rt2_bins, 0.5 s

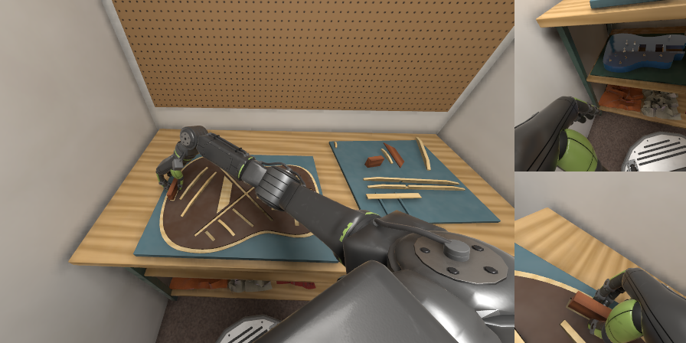R 615 9 907, -9 7 -99, 53 85 1, 17, tips 15 31 125, 23 63 126, 6 63 126, -10 42 57, -22 41 52. L 146 221 773, -8 -38 -92, -98 -13 14, 96, tips 15 12 123, 21 -106 124, 4 -106 125, -13 -107 122, -28 -104 102. Base. Head -29 46. Camera 91 -38 1433, 61 -33 -72, -48 -88 0

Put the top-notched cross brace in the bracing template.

0 128 128 135 128 128 128 183 128 125 128 128 130 128 128 130 128 128 127 133 128 127 133 128 128 128 128 128 128 0 128 128 128 128 128 128 128 128 128 128 128 128 128 128 128 128 128 128 128 128
